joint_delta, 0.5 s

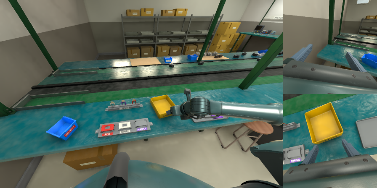R joints 67 73 -88 133 -142 67 73, 426 -273 99, 56 -1 -83, -3 -100 -1, 78. L joints -31 15 92 110 -81 60 -61, 167 659 240, 93 35 -8, 33 -93 -19, 110. Torso joints 346. Base. Head -10 40. Camera 113 -15 533, 75 -14 -64, -18 -98 0

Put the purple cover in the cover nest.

R475691518415624299284500 L500500500501499500501500 B500500500
